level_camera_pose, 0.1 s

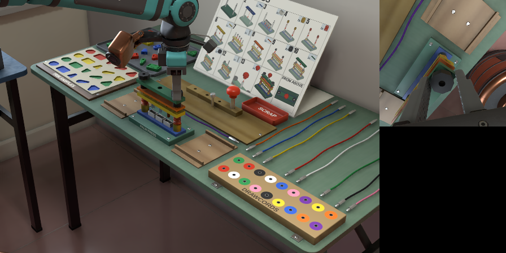R -28 678 1274, 0 100 -1, 2 -1 -100, 36. Base. Camera 811, 0 52 85, 100 -1 0
R493670569500600499502499400036 B500500500

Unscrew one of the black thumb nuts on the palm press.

R493670569500600500446500416036
